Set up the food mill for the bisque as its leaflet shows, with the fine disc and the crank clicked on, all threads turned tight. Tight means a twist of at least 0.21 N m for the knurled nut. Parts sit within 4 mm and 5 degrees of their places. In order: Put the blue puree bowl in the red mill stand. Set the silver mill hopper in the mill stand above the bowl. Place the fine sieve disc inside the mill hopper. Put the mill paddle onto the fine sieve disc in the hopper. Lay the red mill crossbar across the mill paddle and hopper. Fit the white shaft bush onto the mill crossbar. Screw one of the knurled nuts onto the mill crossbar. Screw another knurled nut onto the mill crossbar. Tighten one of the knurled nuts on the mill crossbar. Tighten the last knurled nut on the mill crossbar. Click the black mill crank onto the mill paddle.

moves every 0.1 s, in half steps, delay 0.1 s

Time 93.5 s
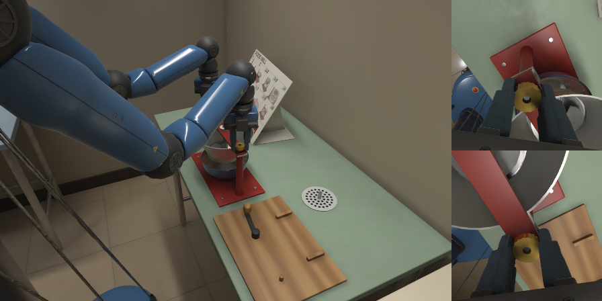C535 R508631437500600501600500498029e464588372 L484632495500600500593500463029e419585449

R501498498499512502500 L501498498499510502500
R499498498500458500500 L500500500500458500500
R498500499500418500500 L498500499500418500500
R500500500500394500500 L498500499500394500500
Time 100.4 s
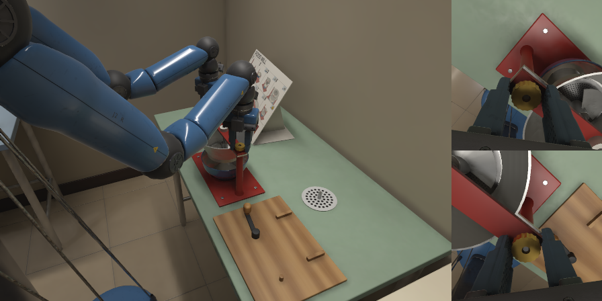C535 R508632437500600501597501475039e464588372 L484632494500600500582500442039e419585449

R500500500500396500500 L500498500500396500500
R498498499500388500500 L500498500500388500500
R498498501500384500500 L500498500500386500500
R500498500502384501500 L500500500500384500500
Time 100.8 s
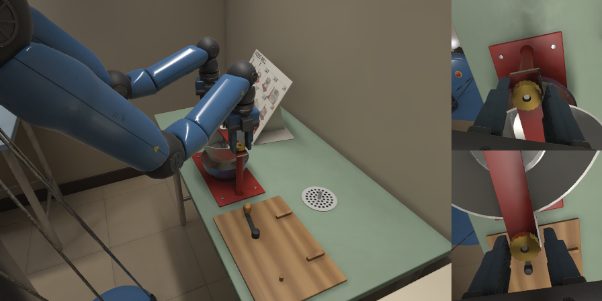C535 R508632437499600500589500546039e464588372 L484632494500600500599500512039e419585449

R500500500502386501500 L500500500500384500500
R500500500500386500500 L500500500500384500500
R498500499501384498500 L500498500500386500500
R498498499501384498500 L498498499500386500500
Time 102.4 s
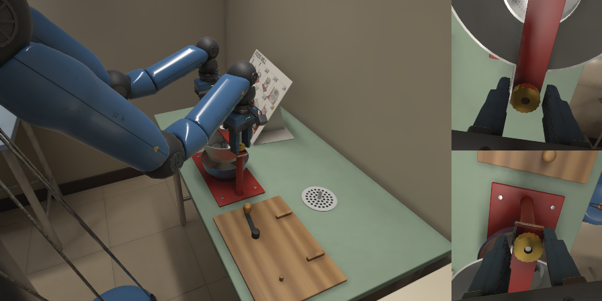C535 R508632437499600500436500423039e464588372 L484632494500600500413500450039e419585449

R500500500500386500500 L500500500500386500500
R500498500501386498500 L500498500500384500500
R498498499502388499461 L500498500500388500461
R498500499502406501500 L500498500502408499500
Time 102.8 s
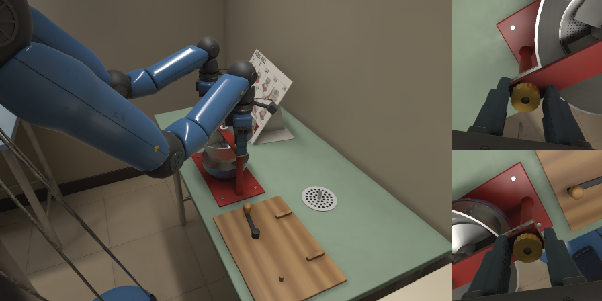C535 R508632437500600500519500402039e464588372 L484632494500600500484500401039e419585449

R501500498500432500500 L499500498502432501500
R501500498500462500500 L499500498500462500500
hold
hold
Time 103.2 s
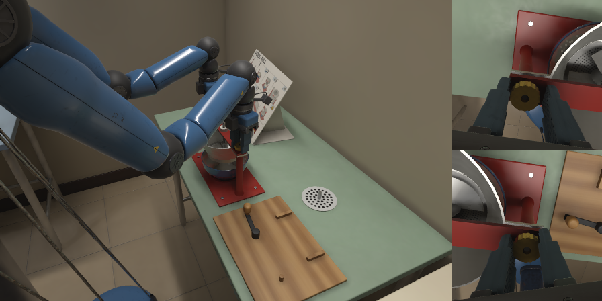C535 R508632437499600501566501425029e464588372 L484632494500600500536501407039e419585449

hold
hold
hold
hold
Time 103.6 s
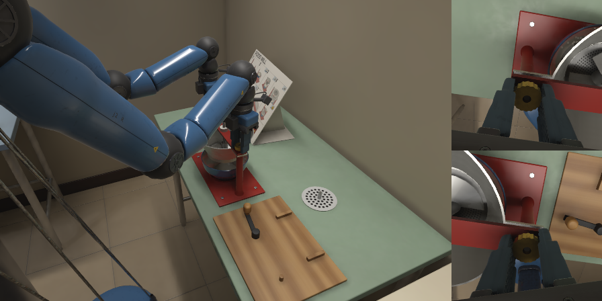C535 R508632437499600501567501426029e464588372 L483632495500600501536501407028e419585449

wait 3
R499500496
hold
hold
R499500496500528500500 L501500498500528500500
R499500496500558500500 L501500498500558500500
R499500498498584499500 L501500498500584500500
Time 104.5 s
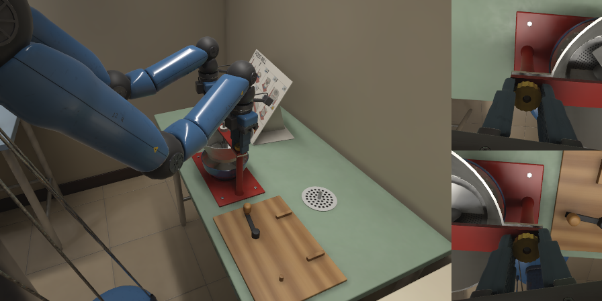C535 R508632437500600501555501417029e464588372 L483632495500600501522501402028e419585449

R499500498498604501500 L501500496500604500500
R499500498499614502500 L501500496499614502500
R499500498499616502500 L501500496499616502500
R499500498499614502500 L501500496499616502500
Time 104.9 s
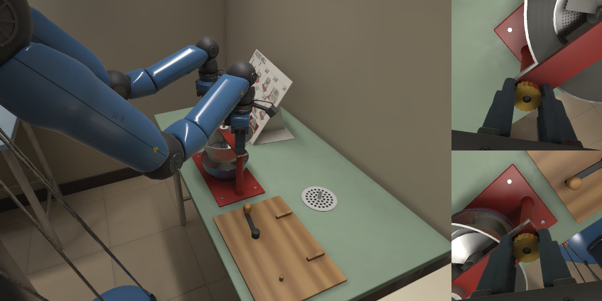C535 R508632437500600501490501401029e464588371 L483632495500600501456501410028e419585449

R499500498499614502500 L502500494499618502500
R500500500498616501500 L502500494498616501500
R500500500498616501500 L502500494498616501500
R500500500500614500500 L500500494499616502500
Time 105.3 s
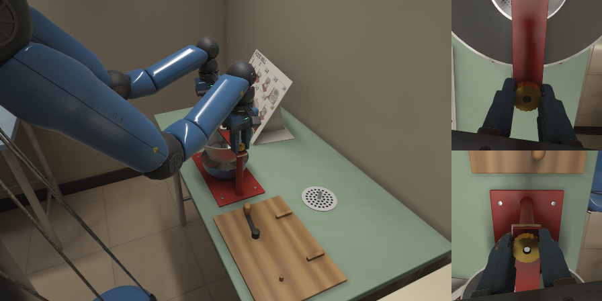C535 R508632437500600500411500455029e464588371 L484632495500600501401500488028e419585449

R500500500500614500500 L500500494499616502500
R502500501500614500500 L500500494499616502500
R502500501500616500500 L499500496499618502500
R502500501500616500500 L499500496499618504500
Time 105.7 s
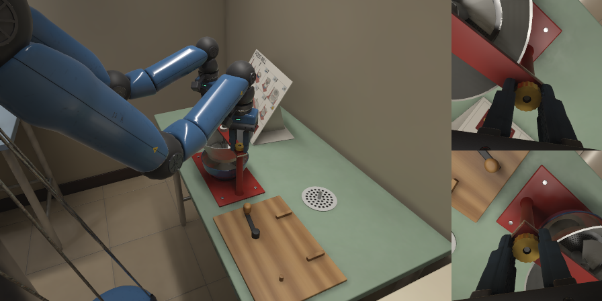C535 R508632437500600500408500540029e464588371 L484632495501600501428500569028e419585449

R502500501500616500500 L499500496501616504500
R504500499500614500500 L499500496501616502500
R504500499500614500500 L499500496499616502500
R504500499500616500500 L499500498499616502500
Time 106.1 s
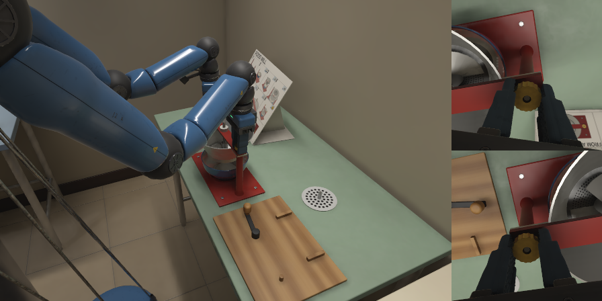C535 R508632437499600500472500596029e464588372 L484632495500600500508500600028e419585449

R504500499500616500500 L499500498499616502500
R504500499500616500500 L499500498500616500500
R503500497500616500500 L499500498502616501500
R503500497498616499500 L499500498502616501500
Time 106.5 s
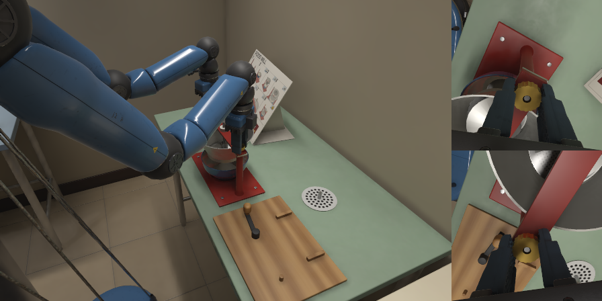C535 R508632437499600501557500582029e464588372 L484632494500600500582500557028e419585449

R503500497498614499500 L499500498500614500500
R503500497499614502500 L499500498500614500500
R503500497499612502510 L501500498502612501511
R501500496498594501500 L501500498502594501500
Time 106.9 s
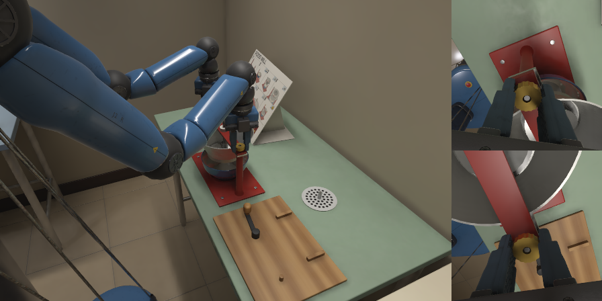C535 R508632437500600501600500508029e464588371 L484632494500600500596500473028e419585449

R501500496498564501500 L501500498500564500500
R502500499500510500500 L501500498500512500500
R501500498500458500500 L500500500500458500500
R500498500500418500500 L500500500500418500500
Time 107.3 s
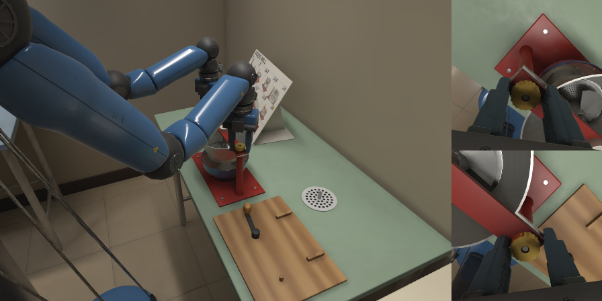C535 R508632437500600500598501480039e464588372 L484632494500600500584500446039e419585449

R499498502500394500500 L499500502500394500500
R500500500500388500500 L500500500500386500500
R500500500502386501500 L500500500500386500500
R500500500502384501500 L500500500500386500500
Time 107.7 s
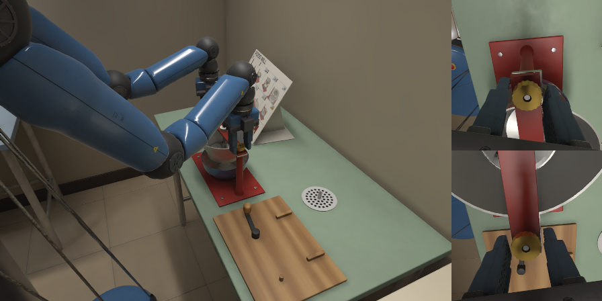C535 R508632437499600500583500556039e464588372 L484632494500600500597500523039e419585449

R501500498501384498500 L500500500500384500500
R499500498501386498500 L500498500500384500500
R498498499500386500500 L501498498500384500500
R500498500500386500500 L509498492501384498500
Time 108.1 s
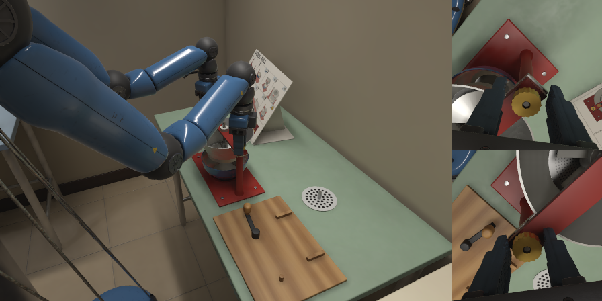C535 R507632437500600500509500600039e464588371 L482632496499600501544500590047e418585449

R505500497500386500500 L517498491501384496500
R509504497499384502500 L530496498504382495500
R512508502499384502500 L538496505504382493500
R515510505499386502500 L547498512505382489500
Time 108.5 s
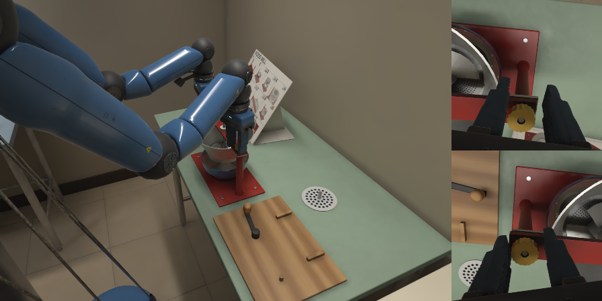C535 R506631436500600501429500570039e464588372 L477632492495600499460499592038e417586448

R515510507499386502500 L552498520508380488500
R516510511499534502500 L517512511499514502500 B500500500
L520514518
hold
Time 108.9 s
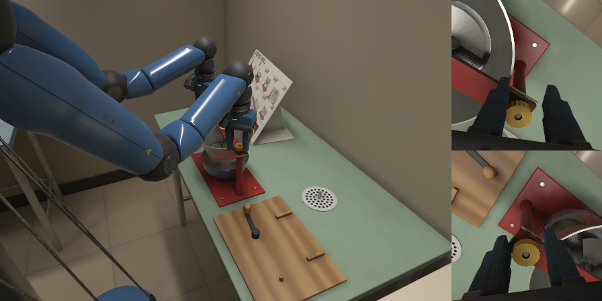C535 R506631435500600501407500537039e464588371 L478631491494600498427497568039e419585448

hold
L501516502503498497500
L499514502
R503500503500500500503 L499512502501498502503
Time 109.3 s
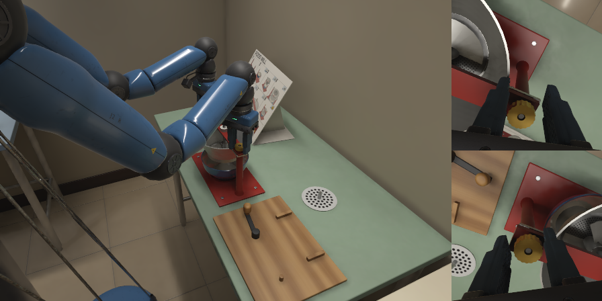C535 R508632436500600501418500557039e464588371 L479632491494600496439499579039e418586449

R503498503 L498508501
R501496502 L499506504501500502500
L501506504502500501500
L506506508505500497500
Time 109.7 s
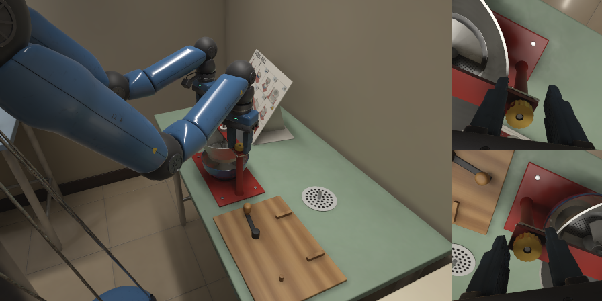C535 R507631436500600501417500556042e464588371 L478632492494600496438499579042e418586448

R499500502 L511506512506500495500
L517506513506500495500
R501504504498500499500 L521506515506500495500
L519506514504500495500
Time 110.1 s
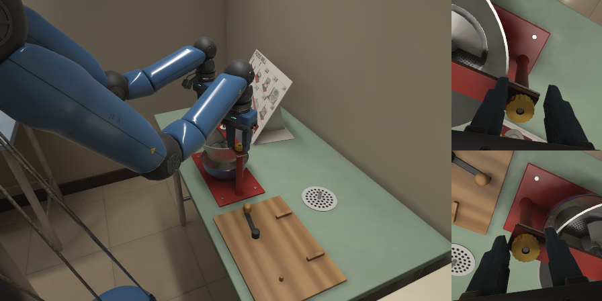C535 R507631436500600501417500556042e464588371 L480632493497600499438499579042e418586448

L514506510504500495500
L510504509
hold
hold
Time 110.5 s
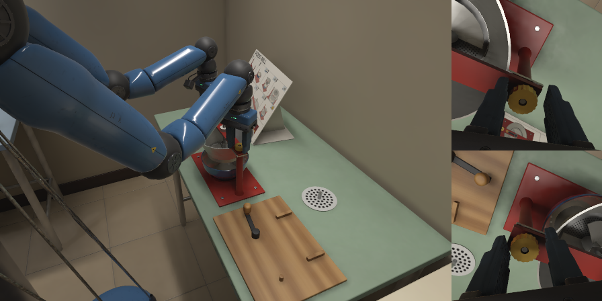C535 R507631437500600500417500556042e463588372 L482632495500600500439500579042e418585449

hold
R499500502
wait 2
R501502504
hold
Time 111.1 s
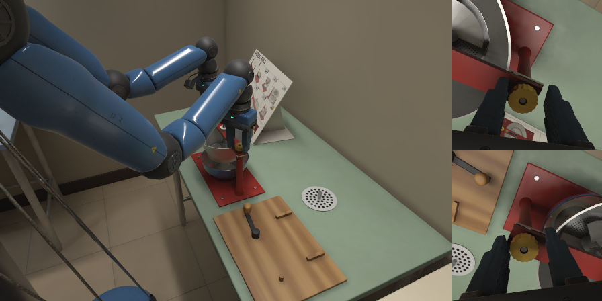C535 R507631437500600500417500556042e463588372 L483632495500600500439500579042e418585449

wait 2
R502500501 L504500501
R504500499 L506496502
L506496500
R505500497 L505498497
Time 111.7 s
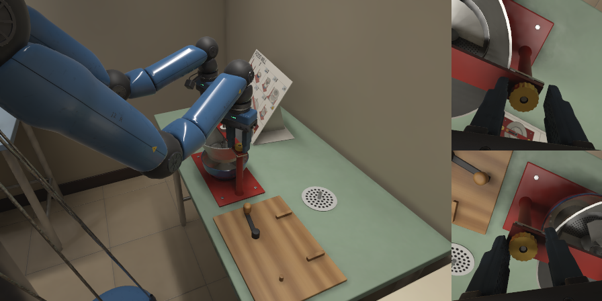C535 R507631437500600500417500556042e464588372 L483632495500600501438499579042e419585449

R503498497
hold
hold
hold
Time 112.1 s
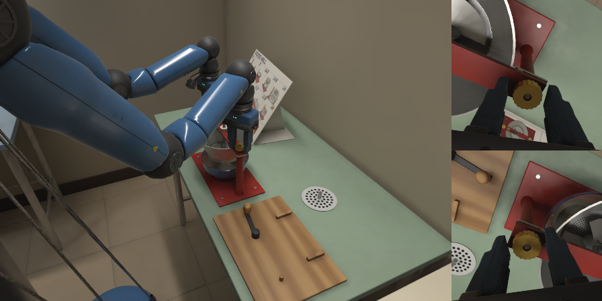C535 R508631437500600500417500556042e464588372 L484632495500600501438499579042e419585449

hold
hold
R501500498 L499500502
hold
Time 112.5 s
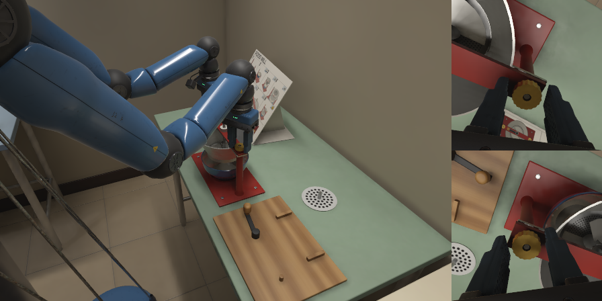C535 R508631437500600500417500556042e464588372 L484632495500600501438499579042e419585449

R499500498
hold
hold
hold
L499496498498500499500
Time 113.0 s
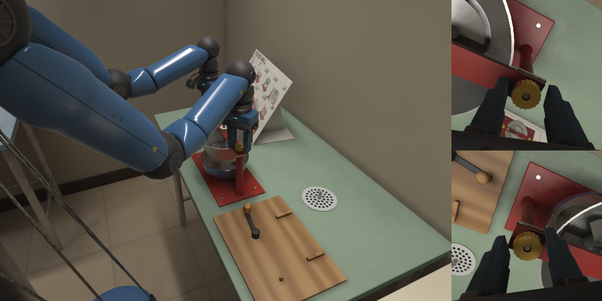C535 R508631437500600500417500556042e464588372 L484632495500600501438499579042e419585449

L499494498
L499496498498500499500
hold
hold
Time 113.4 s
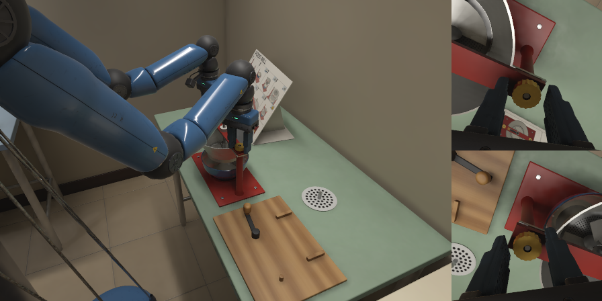C535 R508631437500600500417500556042e464588372 L484631495500600500438501579042e419585449

R500498500500476500500 L500500500500474500500
R500498500499448502500 L500500500500448500500
R500500500499424502500 L498498499500424500500
R500500500500406500500 L498498499499406502500
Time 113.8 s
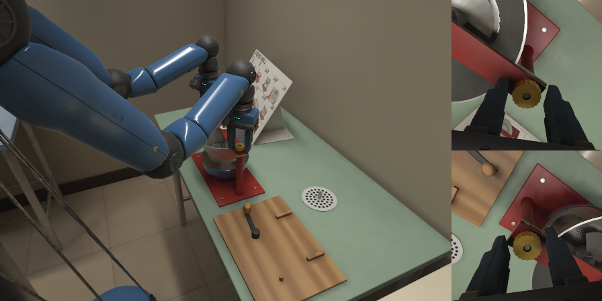C535 R508631437500600500408500539042e464588372 L484631495501600500424501565042e419584449

R500500500500398500500 L500500500499398502500
R500500500500396500500 L501500498500396500500
R500498500502396501500 L501498498500396500500
R498498499502396501500 L500498500500396500500
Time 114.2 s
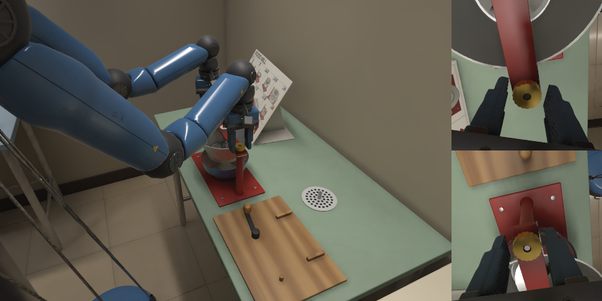C535 R508631437500600500410500456042e464588372 L484631495500600500401500485042e419584449

R499500498500396500500 L500500500500396500500
R501500498500396500500 L498500499500396500500
R500500500500396500500 L498500499500396500500
R500500500500396500500 L500500500500396500500
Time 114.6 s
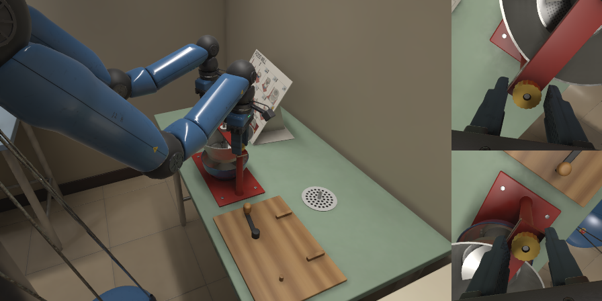C535 R508631437500600500469500405042e464588372 L484631495500600499442500418042e419584449

R500498500500396500500 L500500500500396500500
R500498500500398500460 L500498500500400500460
R500500500500416500460 L500498500500416500460
R498500499500438500460 L500500500500438500460
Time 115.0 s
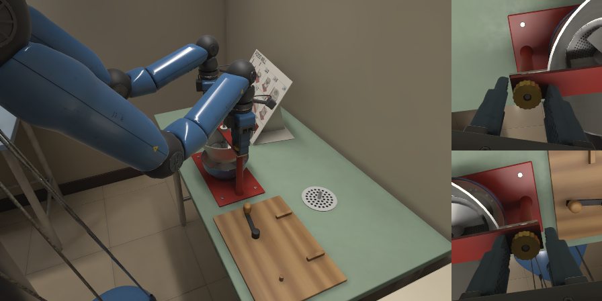C535 R508631437500600499544500410042e464588372 L484631495500600499515499401042e419584449

R498498499502466501500 L500500500500466500500
R500500500502490501467 L498498499500488500469
R501500498
hold
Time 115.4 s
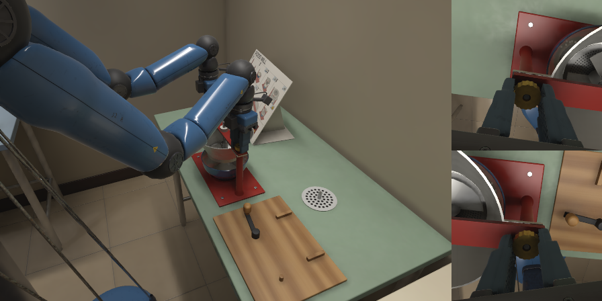C535 R508631437500600500563500422028e464588372 L484631495501600499537499407029e419584449

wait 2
R501500498500526500500 L498498499500526500500
R501500498500554500500 L498498499500554500500
R501500498500582500500 L498498499502582501500
R501500498500602500500 L498500499502604501500
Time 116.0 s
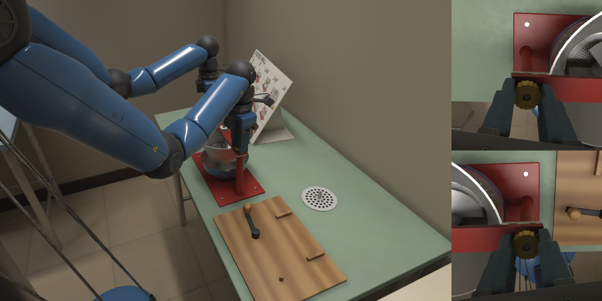C535 R508631437500600500547500412028e464588372 L484631495500600499518499402029e419584449

R501500498498612499500 L498500501500612500500
R501500498498614499500 L498500501500614500500
R501500498498614499500 L499500502501614498500
R501500498498614499500 L499500502501614498500
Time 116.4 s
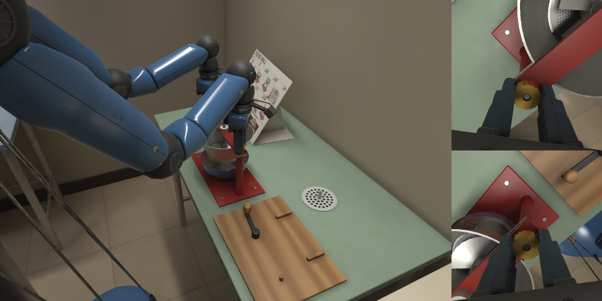C535 R508631437500600500468500405028e464588372 L484631494500600499441499420029e419584449

R501500496498614499500 L499500502501612498500
R501500496500614500500 L499500502502612499500
R501500496500614500500 L499500502502614499500
R501500496498614499500 L499500502501614498500
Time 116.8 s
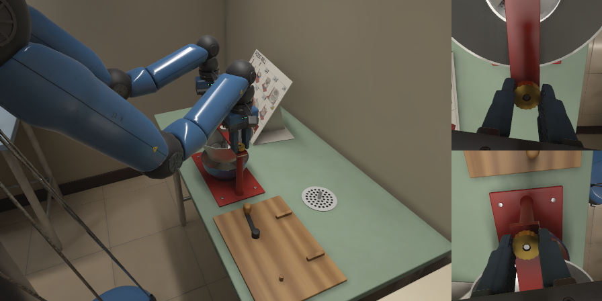C535 R508631437500600501407500463028e464588372 L484631494500600499400500493029e419584449

R501500496498614501500 L499500502501614498500
R499500498498610499500 L499500502501610498500
R499500498500594500500 L499500502501594498500
R499500498500576500500 L499500502501576498500
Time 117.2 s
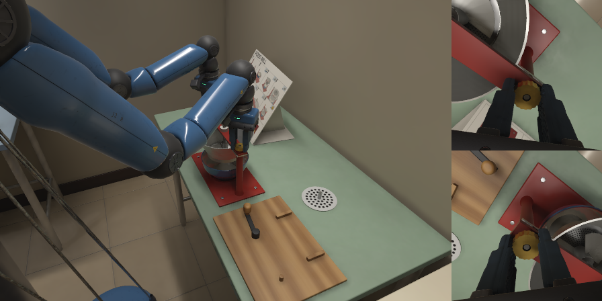C535 R508631437500600500411500546028e464588372 L484631494500600500429500571029e419584449

R499500498499568502500 L501500502501568498500
R499500498499568502500 L502500501501566498500
R499500498500568500500 L502500501501568498500
R499500498500566500500 L502500501500568500500
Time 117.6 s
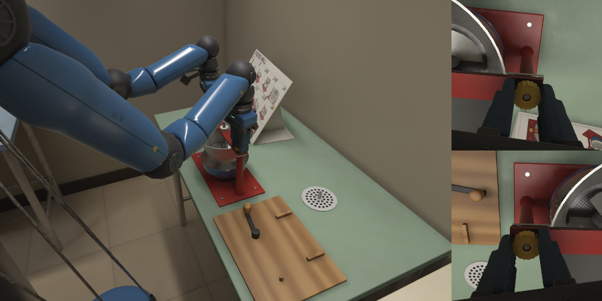C535 R508631437500600500449500586028e464588372 L483631495500600500476500597029e419585449

R499500498499566502500 L500500500500568500500
R499500498499568502500 L500500500498568499500
R499500498500568500500 L500500500498568499500
R499500498500564500500 L500498500501564498500
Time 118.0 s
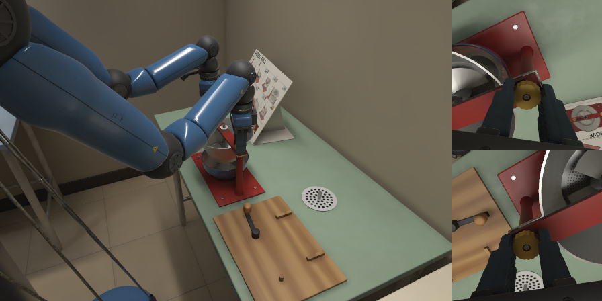C535 R508631437500600500496500600028e464588372 L484631495500600499527501596029e419584449

R499500498500540500500 L500498500502538499500
R501500498498516499500 L500498500500514500500
hold
hold
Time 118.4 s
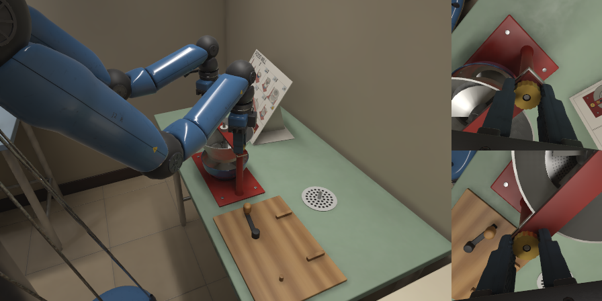C535 R508631437500600500525500597029e464588372 L484631495500600500553500585028e419585449

R501500498500516500500 L500498500500516500500
R501500498500528500500 L500498500500528500500
R499500498500528500500 L500498500500530500500
R499500498500524500500 L500498500500526500500
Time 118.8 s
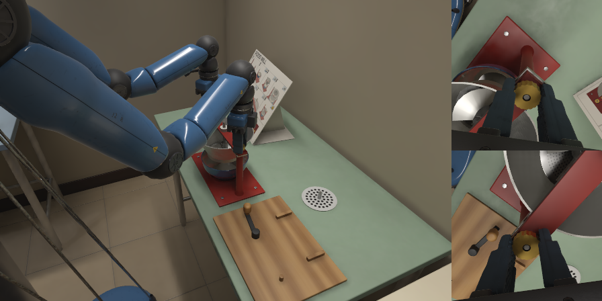C535 R508631437500600500533500595029e464588372 L484631495500600499559500581028e419584449

R499500498500516500500 L500498500500518500500
hold
hold
R501500498499500502512 L500498500500502500512
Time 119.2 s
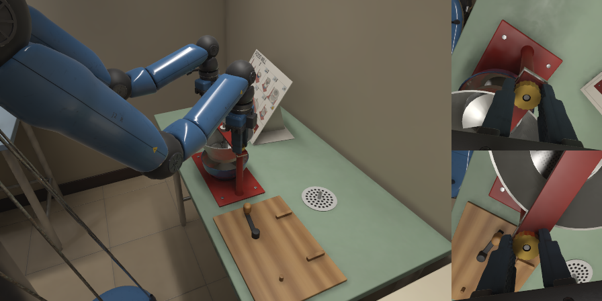C535 R508631437500600500546500589029e464588372 L484631495500600499570501571029e419584449

hold
hold
hold
hold
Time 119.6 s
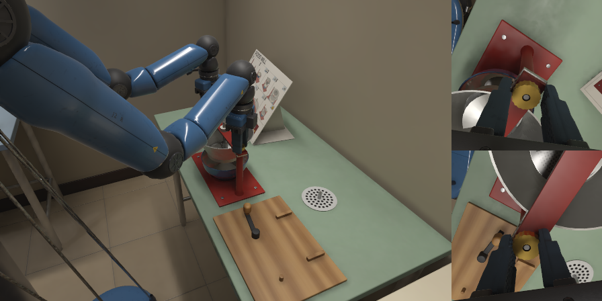C535 R508631437499600500546500589028e464588372 L484631495500600499570501571035e419584450

hold
R498496499 L500498500
R498484499 L500486500
R500472500 L496472499
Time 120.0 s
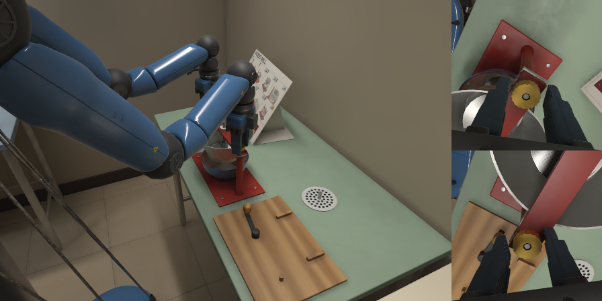C535 R508631437499600500546500589040e464588372 L484631495500600499571501571041e419584450

R509474497 L486468498501498498500
R521482485500502500500 L471474500501494496500
R539494466500512500500 L444484500503480490500
R555506448498522499507 L418490501503466482500
